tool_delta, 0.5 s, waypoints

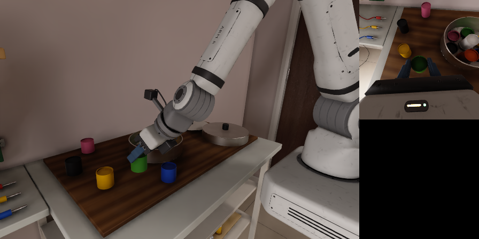R -99 254 484, -59 74 33, 49 0 87, 43. Camera 357, 1 30 95, 100 -4 0

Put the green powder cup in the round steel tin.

R591660555491501511490
